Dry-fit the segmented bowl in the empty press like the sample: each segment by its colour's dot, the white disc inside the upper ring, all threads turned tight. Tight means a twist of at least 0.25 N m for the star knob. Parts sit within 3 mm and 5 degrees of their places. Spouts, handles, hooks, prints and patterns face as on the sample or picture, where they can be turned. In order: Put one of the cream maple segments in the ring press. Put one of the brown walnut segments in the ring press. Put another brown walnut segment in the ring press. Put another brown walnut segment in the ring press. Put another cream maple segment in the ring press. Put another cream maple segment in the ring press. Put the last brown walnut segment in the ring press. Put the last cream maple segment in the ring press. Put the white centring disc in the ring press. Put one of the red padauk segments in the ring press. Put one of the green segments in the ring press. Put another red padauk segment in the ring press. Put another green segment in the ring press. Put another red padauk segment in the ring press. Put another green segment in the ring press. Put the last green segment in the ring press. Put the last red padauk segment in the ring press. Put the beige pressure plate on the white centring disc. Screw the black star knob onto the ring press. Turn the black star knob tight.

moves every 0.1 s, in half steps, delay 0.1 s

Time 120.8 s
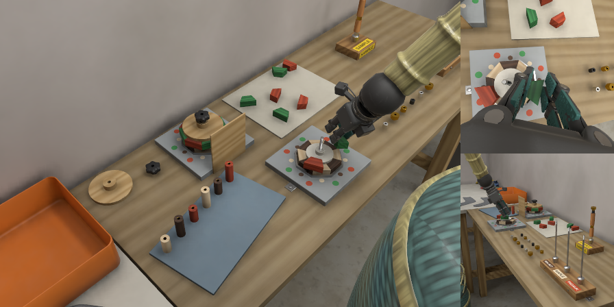C546 R562695454482587546593500536025e644550418

hold
R500500500
R499504502
R497508501
R497508501
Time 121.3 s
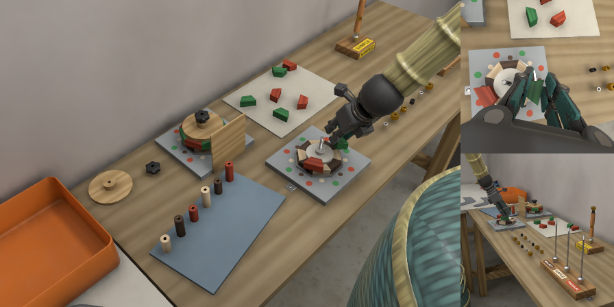C546 R562696455482587546593500536025e644550419

R497508501
R498508499
R498508499
R496508498
R496508498
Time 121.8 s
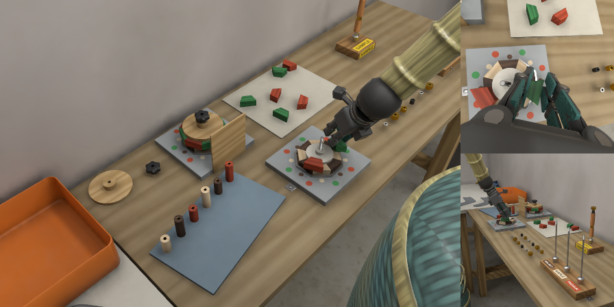C546 R561698455482587546593500536025e643552421

R498508499
R500508500
R500506500
R500500500
hold
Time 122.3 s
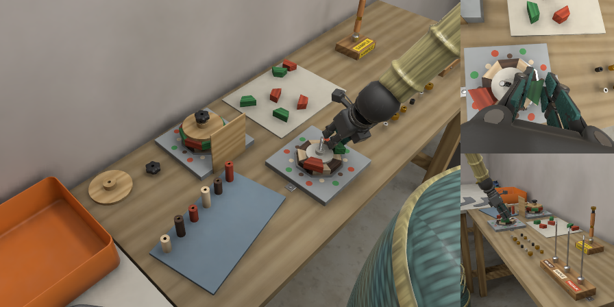C546 R561700455482587547593500536025e643554423

hold
hold
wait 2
R500500500500500500510
R500500500500498500507
hold
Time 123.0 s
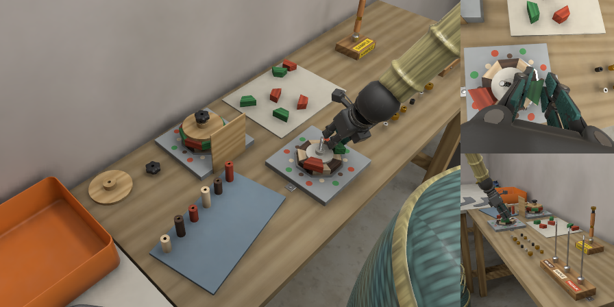C546 R561700455482587546593500536031e642554422

R498498499500500500500
hold
hold
R500500500
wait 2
R500488500
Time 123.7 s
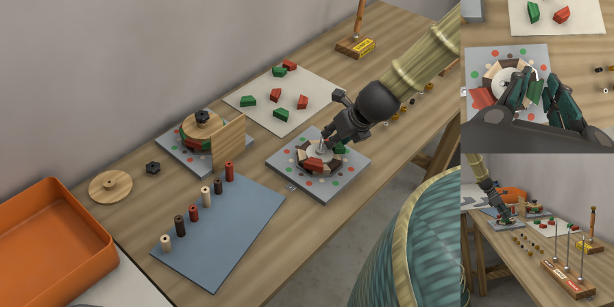C546 R561700455482587546593500536032e642554422

R500476506500502500500
R494478530500510500500
R486486559500520500500
R480496583500528500500e450504509
R479500595500534500500e447514517
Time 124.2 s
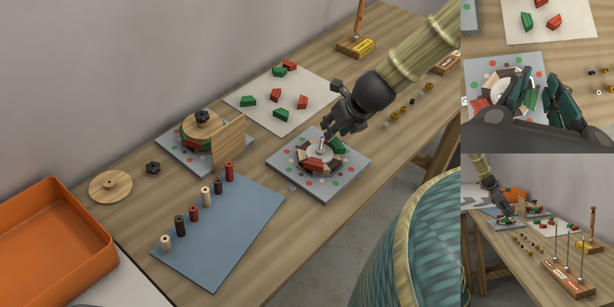C546 R560696461485587547596500529032e638550420

R480504600503536499500e442524523
R477506601503536499500e441530527
R475508600502536501500e446536529
R477510601502536501500e449544533
R479514602502536501500e448552535
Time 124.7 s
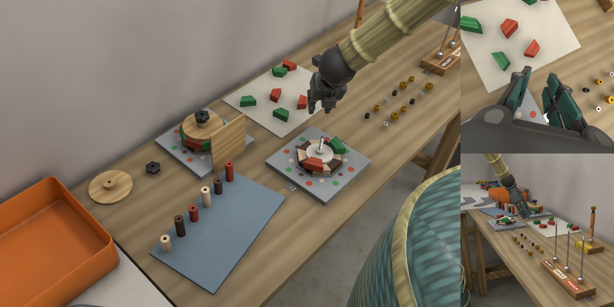C546 R554697488501587549600500497032e624557426

R479516595502534501500e453556534
R483518575502526501500e460550529
R489518552503518499500e469538522
R495516526e481526514
R498514510e491514507
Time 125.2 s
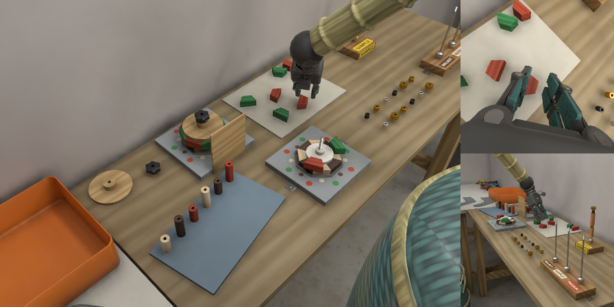C546 R549701510515587547595500470032e613570434

Re497504501
R501500498
R499500497500500500500
hold
hold
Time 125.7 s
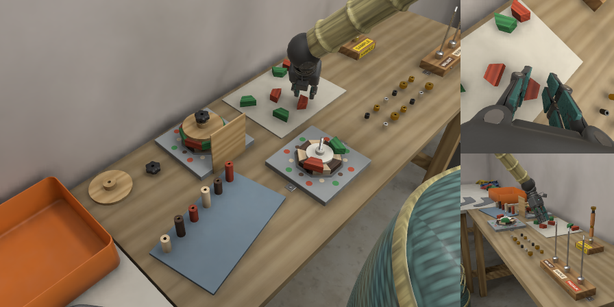C546 R549703511516587548595500469032e612572435

R500502500
R499506497
R499510497
R498510499
R498508499
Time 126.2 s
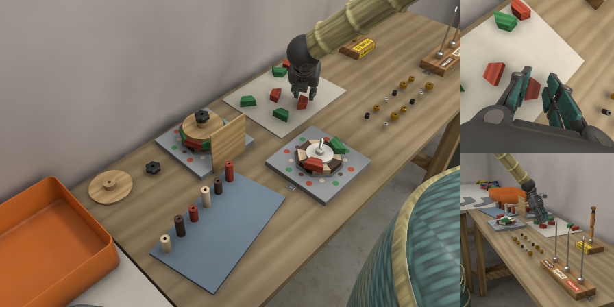C546 R549705511516587548595500469032e611572435

R498508499
R501510498
R500510500
hold
hold
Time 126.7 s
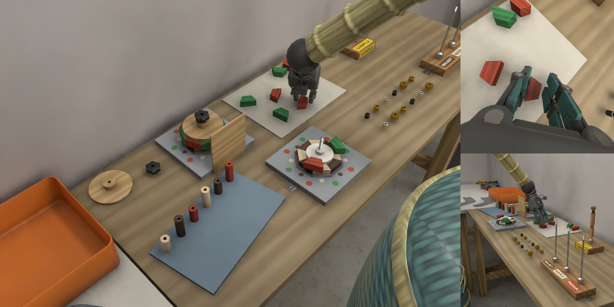C546 R549707511516587548595500469032e610574436

hold
R499500497500502500487
hold
R500500500
hold
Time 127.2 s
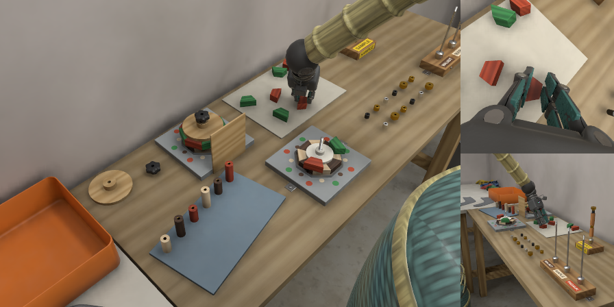C546 R548708511516587547595500468025e610574436

hold
hold
R500480500
R499460497500502500500
R501450487500514500500e508472486
R503454477500526500500
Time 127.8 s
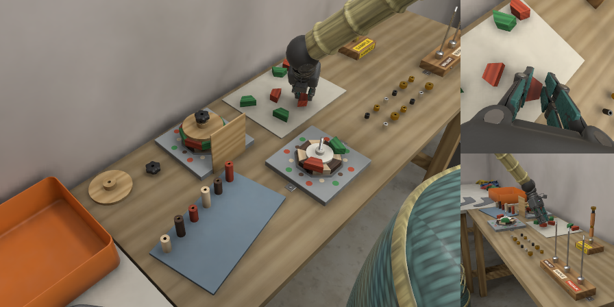C546 R548704511516587547595500468025e611571434

R504468471500534500500
R503478467500538500500
R503480462500540500500
R506484459500540500500
R506488459500538500500e482492490
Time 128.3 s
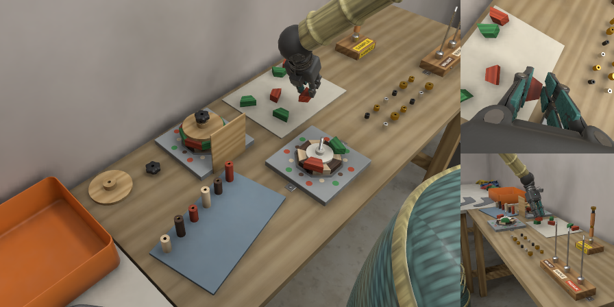C546 R549695502529587541581501441025e607565430

R506488459498538499500e486496492
R506490459498540499500e484494491
R506490459500540500500e483494493
R506492459500538500500
R506494459498538499500
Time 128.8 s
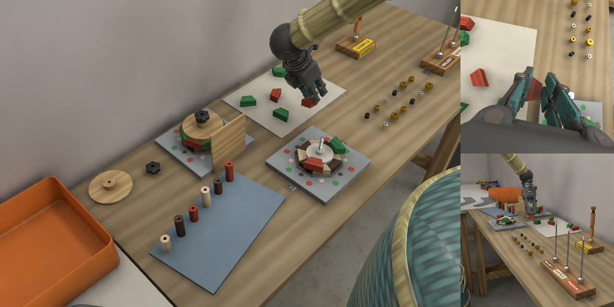C546 R551692491542587528554501416025e602562427

R508494460498538499500
R506494459500538500500
R506494459500540500500e497496497
R508494460500540500500e501498498
R508496460500538500500e502496496
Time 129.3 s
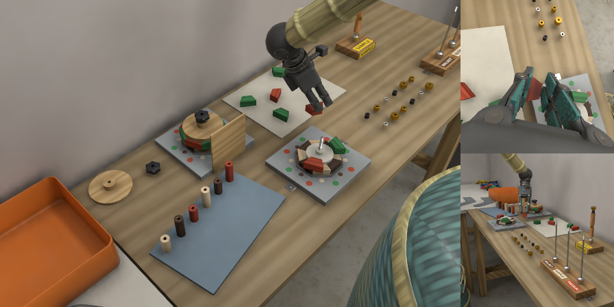C546 R553690480549587511522500402025e600561425

R509496458498538499500
R509496458498538499500
R509498458500538500500
R509500458500540500500
R509500458500538500500
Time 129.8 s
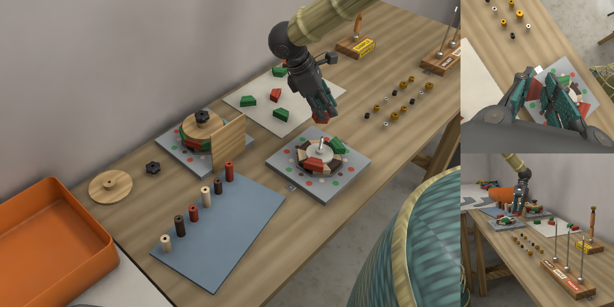C546 R556690469549587493486500401025e600559424

R507504462500534500500e514498502
R506510466500528500500e513502505
R505514478497516501500e507504505
R501514492e500506504
R499508497500500500500e498504504
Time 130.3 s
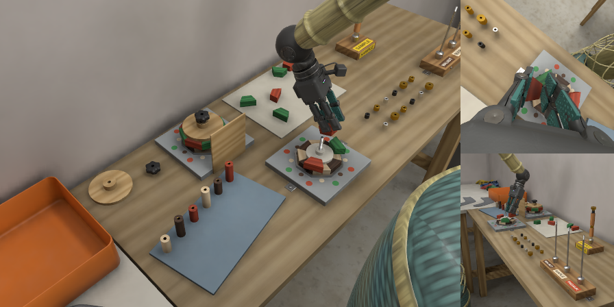C546 R558691460546587480460500408025e602558424

hold
hold
hold
R497502501
R496506500
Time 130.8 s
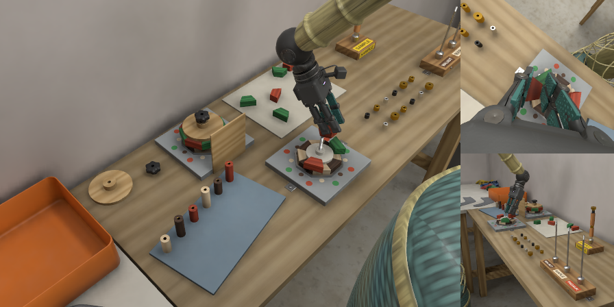C546 R558693460546587480460500409025e602559424

R496508500
R498510499
R499510497
R499510497
R497510497
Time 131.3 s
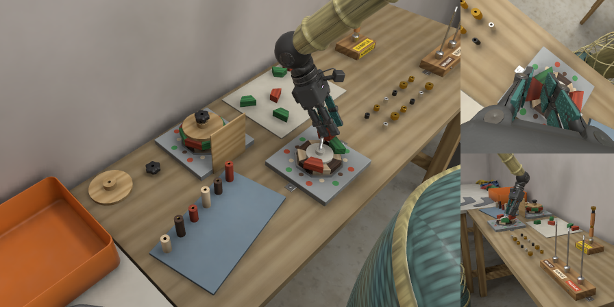C546 R557695459546587480460500409025e601560425

R497510497
R499510497
R499510497
R499510497
R499510497
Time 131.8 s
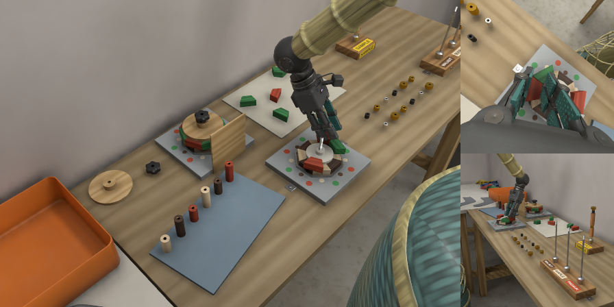C546 R557698459546587480460500409025e599561426

R500508500
hold
hold
R500500500
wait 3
R500500500500500500510
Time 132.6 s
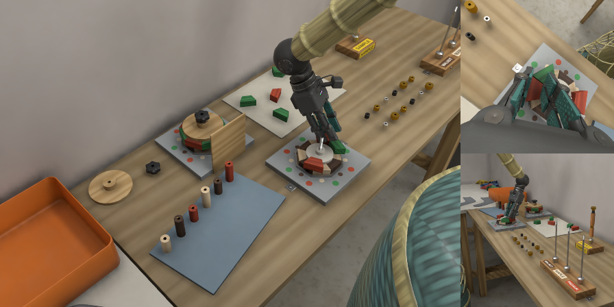C546 R556699459546587480460500408025e599562426

R500500500500500500507
hold
hold
hold
hold
R500488500
